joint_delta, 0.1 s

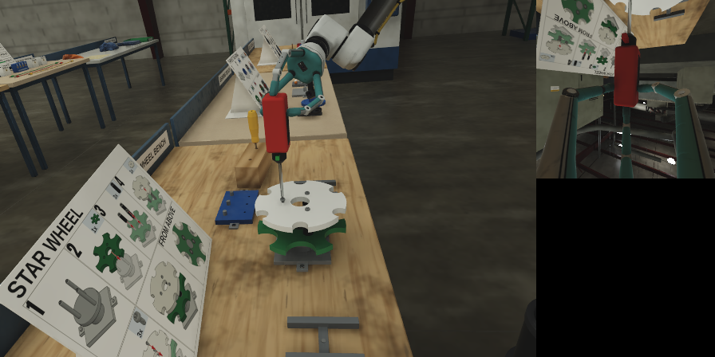R joints -52 117 19 119 35 32 -22, 540 -112 325, 30 91 -28, -80 40 45, 43, tips 0 -28 201, 23 18 197, -22 15 197. Torso joints 477. Base. Camera 428 548 515, 18 -87 -45, -98 -16 -9

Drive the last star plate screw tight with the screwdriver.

R491501502497503500496485t500511498i486488495m509494497 B500500500
